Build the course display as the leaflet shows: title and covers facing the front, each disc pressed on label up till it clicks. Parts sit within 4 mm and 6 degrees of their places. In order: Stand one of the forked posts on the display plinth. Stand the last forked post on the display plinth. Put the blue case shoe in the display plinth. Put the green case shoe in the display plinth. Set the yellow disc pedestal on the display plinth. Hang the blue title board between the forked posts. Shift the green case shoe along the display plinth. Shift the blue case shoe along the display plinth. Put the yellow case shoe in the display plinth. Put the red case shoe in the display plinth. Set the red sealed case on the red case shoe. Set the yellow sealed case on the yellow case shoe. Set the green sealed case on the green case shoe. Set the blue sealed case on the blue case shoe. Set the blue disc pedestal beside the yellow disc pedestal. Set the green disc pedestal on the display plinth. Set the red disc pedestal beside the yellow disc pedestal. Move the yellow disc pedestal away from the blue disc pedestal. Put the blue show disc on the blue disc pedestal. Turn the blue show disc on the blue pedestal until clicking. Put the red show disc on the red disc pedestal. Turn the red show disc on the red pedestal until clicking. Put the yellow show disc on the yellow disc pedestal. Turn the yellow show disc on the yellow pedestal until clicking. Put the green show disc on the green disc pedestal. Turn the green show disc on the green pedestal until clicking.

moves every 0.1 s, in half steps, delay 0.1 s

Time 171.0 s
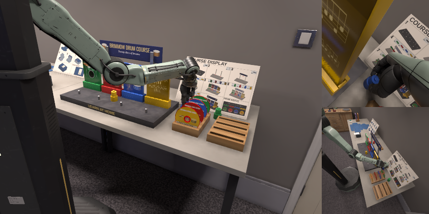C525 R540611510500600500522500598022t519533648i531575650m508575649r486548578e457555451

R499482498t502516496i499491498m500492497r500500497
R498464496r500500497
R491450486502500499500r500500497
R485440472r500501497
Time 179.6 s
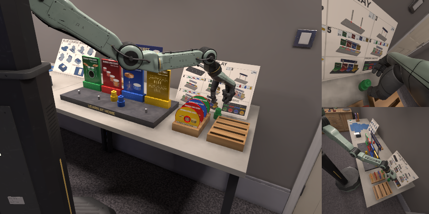C525 R582598488500600500596500530045t520524649i531588650m509588650r487548580e472539451

R500520500e500522500
R500528500e498530501
R500522500e500524500
R500508500500502500500
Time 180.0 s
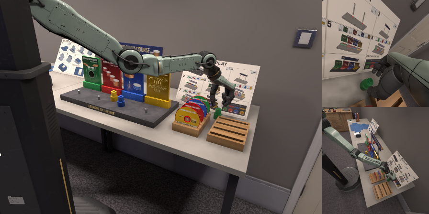C525 R582603488500600500596500530045t520524649i531588650m509588650r487548580e472544451

hold
hold
hold
R500514500i500499500m500499500
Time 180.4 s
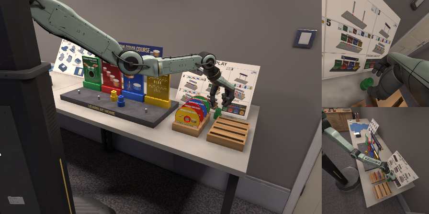C525 R582602488500600500596500529045t520524649i531588650m509588650r487548580e472544451

R500526500500498500500t500504500i500495500m500496500
R500532500t500505500i500494500m500495500
R500530500i500494500m500495500
R500526500t500504500i500494500m500495500
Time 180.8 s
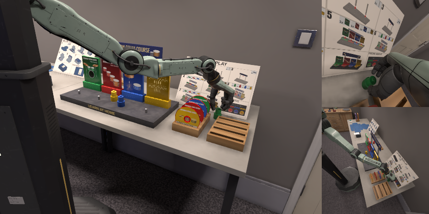C525 R582609488500600500595500530035t520528649i531582650m509583650r487548580e473544451

R500518500t500504500i500494500m500495500
R497510499i500494500m500495500
Rt500504500i500494500m500495500
Rt500504500i499494500m500495500
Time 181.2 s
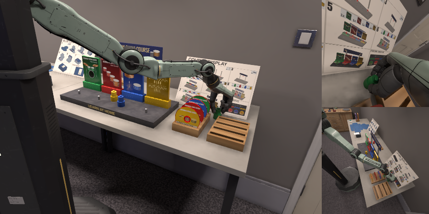C525 R582612488500600500595500530026t520532649i531575650m509577650r487548580e473544451

Rt500501500i499499500m500495500
Ri499498500m500499500
Rt500508498i499495498m499498498r500500499
R500500500t501515496i499492497m499495497r500500496
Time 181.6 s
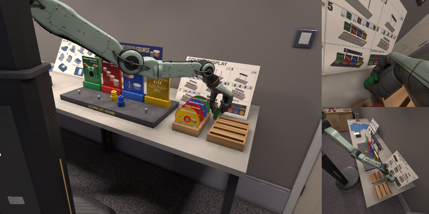C525 R582612488500600500595500530023t520532649i530573650m508575650r487548579e473544451

hold
R500496500r500500496
R500482500i499492498r500500497
R500462500t501513497m500494498r500500497
R497436499r500501497
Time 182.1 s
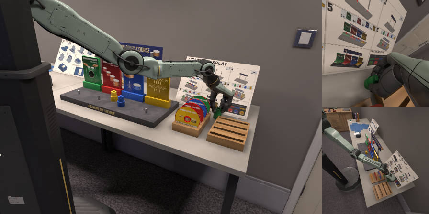C525 R582609488500600500596500530021t520534648i531573650m508575649r487548574e472544451

R491416495501500502500t501514497r500501497
R481404491504498505500t501515496i499491497r500501497
R469402486507498506500t501518495i498490497m500493497r500501497
R455412479512496508500r500501497
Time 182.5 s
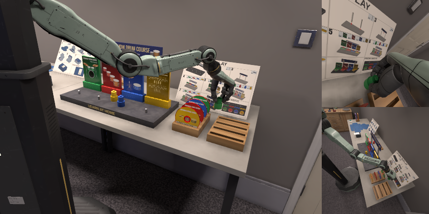C525 R579590487499600502595500530021t520534648i531573650m508575649r486549571e470548449

R442424474516494510500r500501498
R422444465519492513500r500501498
R408464459523490516500
R397482457524490518500
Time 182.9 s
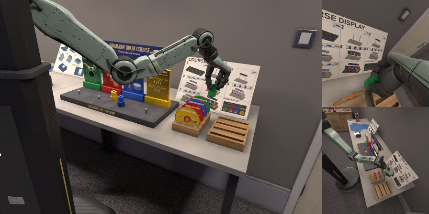C525 R565576481493599515594501535021t519534648i531573650m508574649r486551568e464557441

R387492464524490518500
R379500477521490517500
R378504493517490514500
R378506508512490512500
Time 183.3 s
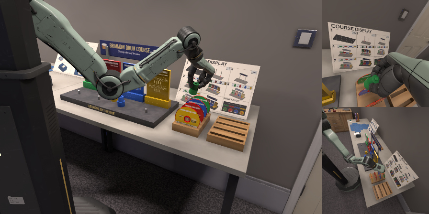C525 R539574475483594530591504541021t519534648i531573650m508575649r486551567e450569434

R379506519509490509500
R382506530503492507500
R382508541501492506500
R383508547498492505500
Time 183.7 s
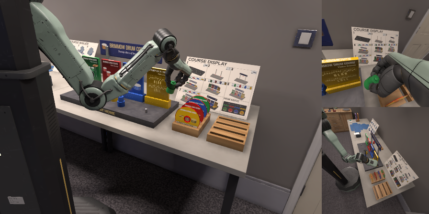C525 R513575480477592533589505546021t519534648i531573650m508575649r486551567e434578434

R385510551497494503500
R386510555496492502500
R386510555496490500500
R386510555495490498500
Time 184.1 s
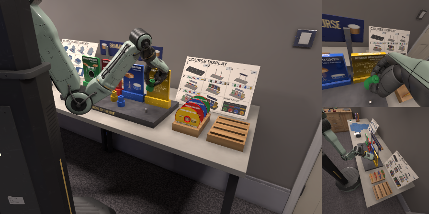C525 R488577491476592529586507550021t519534648i531573650m508575649r486551567e418584437

R386512555494490496500
R391514550494488496500
R394514547496486495500
R399512544496486495500
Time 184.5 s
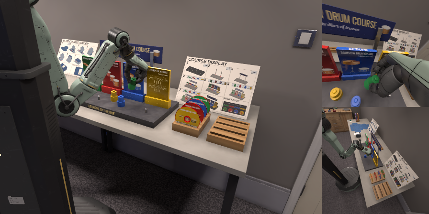C525 R464580503477595522582506557021t519534648i531573650m508575649r486551567e403587435

R407512541496486495500
R410512539495486494500
R412512538497486493500
R414514538497486493500
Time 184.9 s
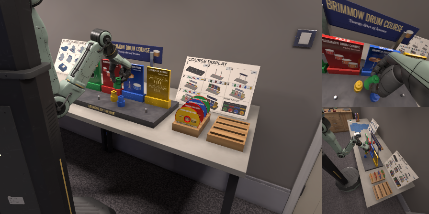C525 R443582511481597516576504564021t519534648i531573650m508575649r486551567e395588432

R415514535497486493500
R417512534495486494500
R417512534495486494500
R417514534497484493500
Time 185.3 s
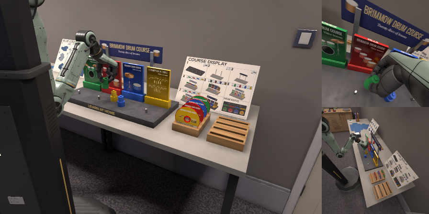C525 R425585519486598510570502572021t519534648i531573650m508575649r486551567e392588430

R417516534497482493500
R415516535495484494500
R410514535494484492500
R407516536496482491500
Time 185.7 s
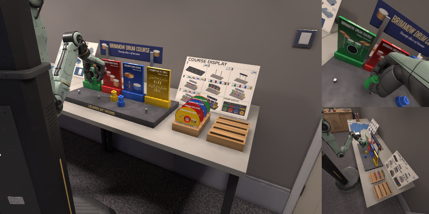C525 R406589526492600505561501579021t519534648i531573650m508575649r486551567e392588432

R408518538496482491500
R413518536495484494500
R427518529496486495500
R447516520498490496500
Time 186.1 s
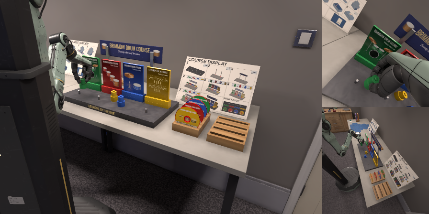C525 R387593534499600500550500586021t519534648i531573650m508575649r486551567e389587439

R472512511499494498500
R491510504
R500508500
hold
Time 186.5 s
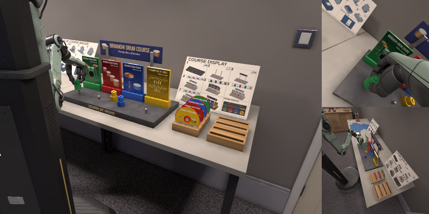C525 R382596536501600499547500588021t519534648i531573650m508575649r486551567e389587439

R500500500
hold
hold
R502500504503500501500
R503500505
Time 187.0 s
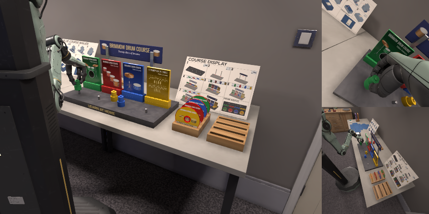C525 R382596536500600500547500588021t519534648i531573650m508575649r486551567e389587439

R503500505503500501500
R500500504505500502500
R499508503
R500518500
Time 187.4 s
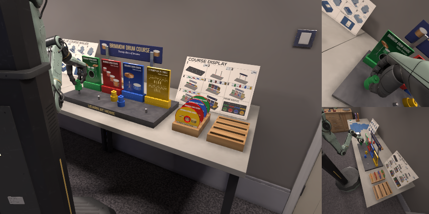C525 R382596538499600503547498588021t519534648i531573650m508575649r486551567e389587437

R500524500t503517496r500501500
R500524500
R500524500
R500522500
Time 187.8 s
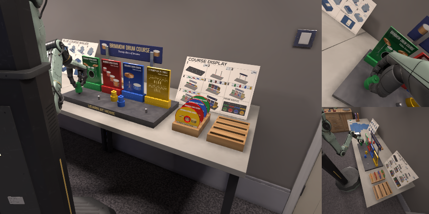C525 R382601538499600503547498588021t520534648i531573650m508574649r486552567e390587435

R500514500
R500506500
hold
hold
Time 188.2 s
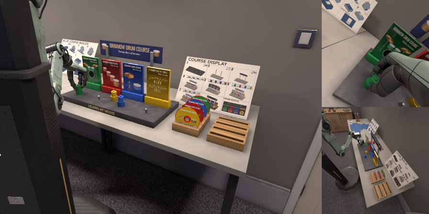C525 R382604538499600503547498588021t520534649i531573650m508574649r486552567e390588434

Rt501509498i499495498m500497499
R500500500t500499500i500499500m500499500
R500498500i500501500m500501500
Rt500499500
R500498500i500501500m500501500
R500496500t500499500i500501500m500501500
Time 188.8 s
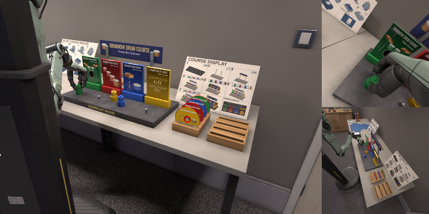C525 R382603538499600503547498588025t520532649i531575651m508576650r486552567e390588434

R500488500t500496500i500505500m500506500r500500501
R500478500t500491500i499512500m500511500r500498505
R500472500t500491500i500513499m500511500r500499506
R497468503t500495500r500499506
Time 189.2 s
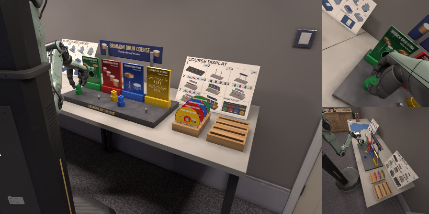C525 R382599538499600503547498588042t520524649i531585650m508586650r486550571e390587436

R483468515498504496500t500499500i500503500r500499507
R464472528497506495500t500501500
R441474545497510493500r500498505
R427472558498514490500
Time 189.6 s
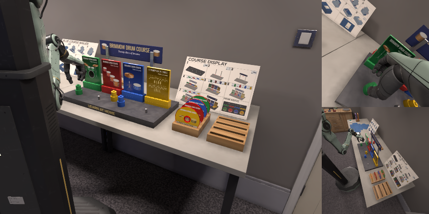C525 R375593543503600502551497586045t520524649i531588650m508588650r487549578e385585448

R422472569498516490500
R428474577498520490500
R451480580498522492500
R476484582497524495500
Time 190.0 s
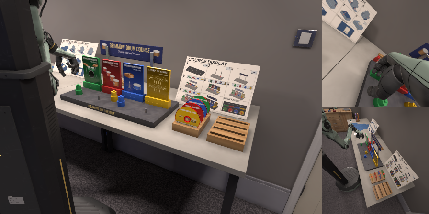C525 R360588560511599499563494577045t520524649i531588650m508588650r487548580e371577469

R506492585496528495500
R529496588497532497500
R552504588500534500500
R568510585501536502500
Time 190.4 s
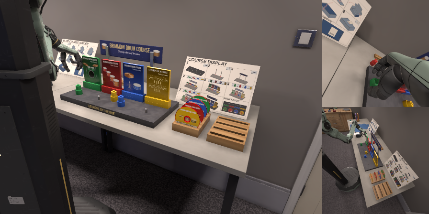C525 R365587579512599493580495560045t520524649i531588650m508588650r487548580e367564488

R582518577503538503500
R590522571506540504500
R599530562510542507500
R608538552512542508500
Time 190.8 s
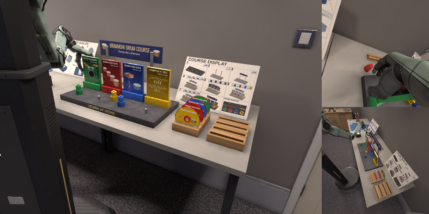C525 R384591594507599492594496533045t520524649i531588650m508588650r487548580e373552503

R603540541512540508500
R589536531512536508500
R566532523510526507500
R544526515506516504500
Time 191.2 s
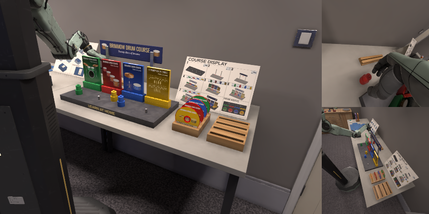C525 R403599602500600498600500507045t520524649i531588650m508588650r487548580e382544511

R524520509504508500500
R508516503
R502510499
hold
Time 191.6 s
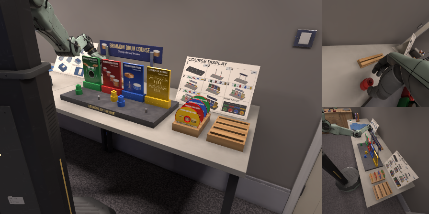C525 R406603603500600500600500503045t520524649i531588650m508588650r487548580e383542512

hold
R500500500
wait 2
R500512500t500501500i500498500
R500524500t500504500i500494500m500496500
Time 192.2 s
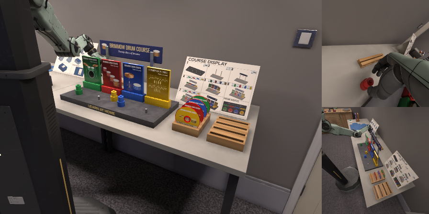C525 R406603603500600500600500504045t520524649i531588650m508588650r487548580e383542512

R500530500t500505500i500494500m500495500
R500530500t500505500i500493499
R500526500t500504500i500493499m500495500
R500518500t500504500i500494500m500495500
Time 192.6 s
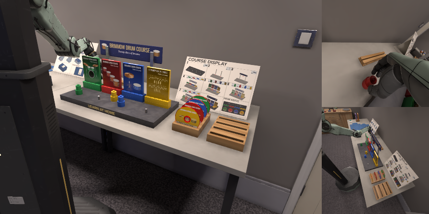C525 R406610603500600500600500504034t520529649i531580650m508584650r487548580e383541513

R500508500t500504500
Rt500504500i500496500m500495500
Rt499500500m500495500
Ri500499500
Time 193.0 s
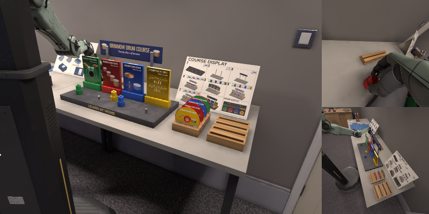C525 R406611603500600500600500504026t520532649i531576650m508578650r487548580e383541513

Rm500495500
Rm500495500
Rt500502500i500498500m499500500
Rt501508499i500496499m500499499r500500499
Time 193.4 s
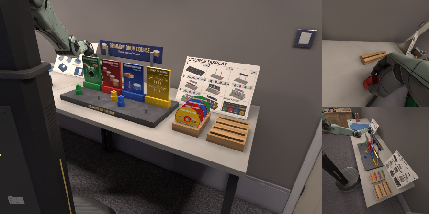C525 R406611603500600500600500504025t519530649i531575650m508573650r487548580e383541513

R500498500t501513497i499494498m500497498r500500497
R498486501t501515497i499493498m500495498r500500496
R495470498502500499500t501513497m500495498
R481456491503496492500t502513497i499492498m500494498r500500496
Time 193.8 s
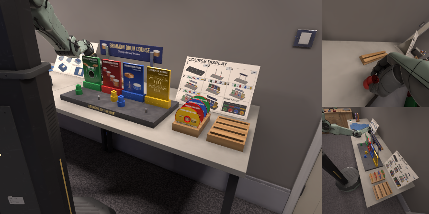C525 R405609603500600500600500504022t519534649i531575650m508574650r487548576e383543512

R462446484502490481500t502514496i498491497m500493497
R436436477504482470500t502516496i498490497m499492497r500500497
R417432468507478462500t502517496r500501497
R405432460507476457500t503518495i498490497m499492497r500501497
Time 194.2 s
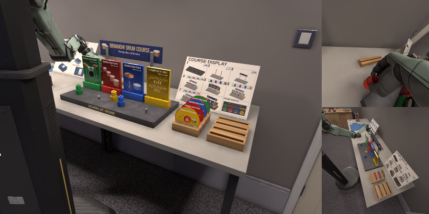C525 R396596599516599504598483513021t519534649i531574650m508573649r487548573e373552503

R402434455506474455500m500492497r500501497
R406442444508474459500r500501497
R412452433509474463500
R420462422508478470500
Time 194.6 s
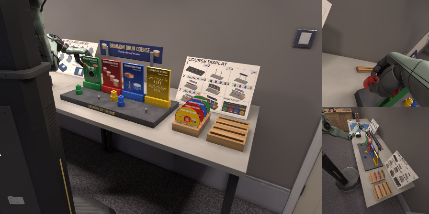C525 R377582589543589516584454529021t519534649i530574650m508573650r486550569e362563487

R435474416508480479500t502518495i499489497r500502499
R457486416506484489500
R481496421503490497500
R509504419498492505500
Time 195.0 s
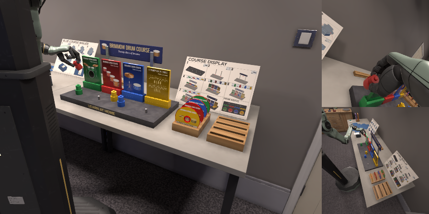C525 R365576572551581528572442537020t519534649i531574650m508573650r486552568e362573471

R533512414494494511500
R557516414490496516500
R573520416485496520500
R585524421484498523500
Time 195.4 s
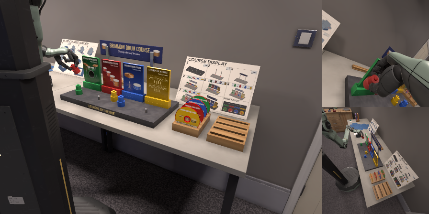C525 R373579553541587526576451543020t519534649i531574650m508573650r486552567e374582455

R594526426483498525500
R598526431483500525500
R597524433482500524500
R590524437483500521500
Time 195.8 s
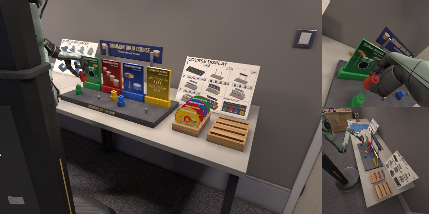C525 R392585537522596515582473550020t519534649i531574650m508573650r486552567e386587442

R583524442485500520500
R579524446487500519500
R572522451488500517500
R557520461488500512500
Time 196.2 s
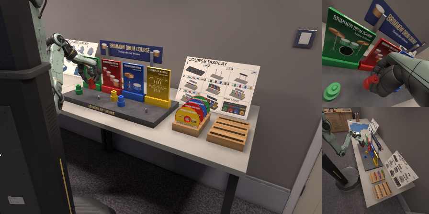C525 R410591523506600505585492552020t519534649i531574650m508573650r486552567e391588431

R538518473493500508500
R520516486495500504500
R509512496
R502508499t503517496
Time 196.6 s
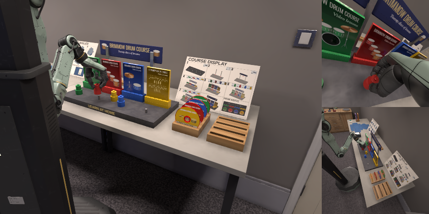C525 R417595518499600500585501553020t519534649i531574650m508573650r486552567e392588429

Rt503513497i498492497m500494498
hold
Rm500495498
hold
